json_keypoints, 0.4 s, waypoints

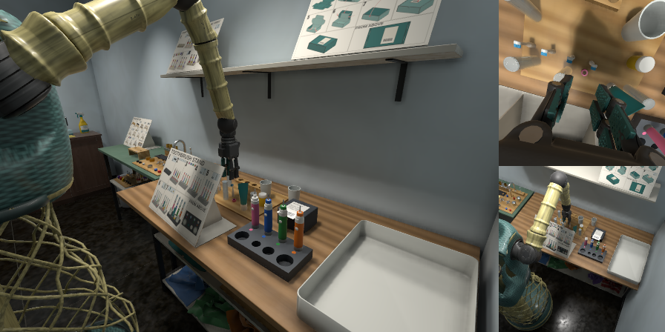R 719 -214 953, 0 0 -100, -10 -100 0, 41. Base. Camera 7 -945 1335, 72 62 -32, 65 -76 -2
{"arm": {"points": [719.3, -213.8, 1073.3, 722.2, -183.7, 953.3, 716.3, -244.2, 953.3]}, "base": [0.0, 0.0, 0.000]}

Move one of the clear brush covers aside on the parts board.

{"arm": {"points": [724.4, -170.3, 1056.1, 728.5, -140.1, 936.2, 722.1, -200.6, 936.1]}, "base": [-0.1, 0.0, 0.000]}
